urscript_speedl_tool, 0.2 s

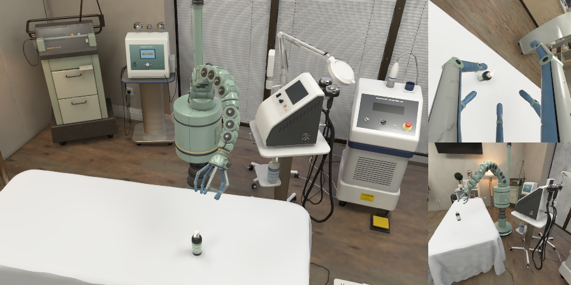R -26 1328 1506, -36 71 -60, -86 1 52, 99, tips 0 -56 191, 107 -35 187, 33 45 191, -32 45 192, -62 -20 191. Camera 2302, 0 56 83, 100 0 0

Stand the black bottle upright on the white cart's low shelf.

speedl(in_tool([-0.003, 0.001, 0.005, 0.00, 0.00, 0.00]), a=5)
rq_move(118)
set_thumb([0.000, 0.000, 0.000])
set_index([0.000, 0.000, 0.000])
set_middle([0.000, 0.000, 0.000])
set_ring([0.000, 0.000, 0.000])
set_little([0.000, 0.000, 0.000])
